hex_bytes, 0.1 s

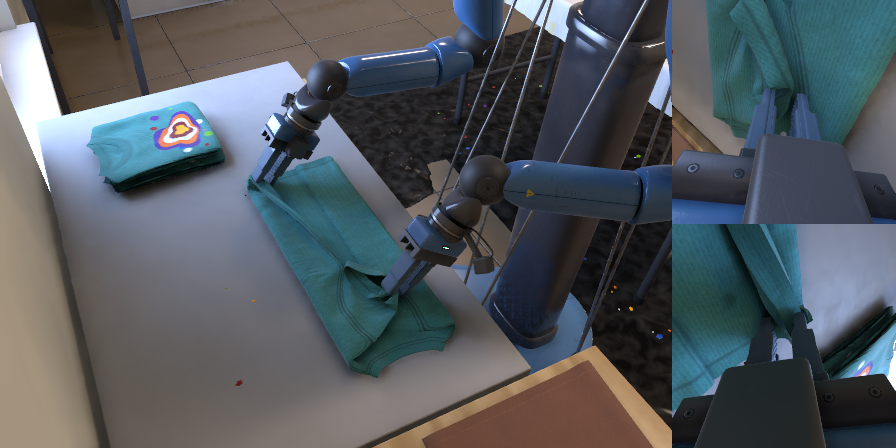R -138 807 935, -55 79 -26, -72 -61 -34, 18. L 99 804 661, -55 79 -26, 72 61 34, 18. Base. Camera 832, 0 71 71, 100 0 0

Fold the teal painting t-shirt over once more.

7FF7EE7EA800800800CD98048197E6800800800CE7800800800
